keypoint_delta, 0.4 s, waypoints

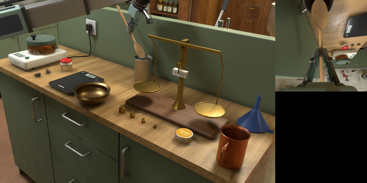R -26 323 1379, -30 88 35, -74 2 -68, 10. Base. Camera 567, 1 43 90, 100 -3 0

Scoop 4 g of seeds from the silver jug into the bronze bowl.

R547558451459464531473464545 B500501500
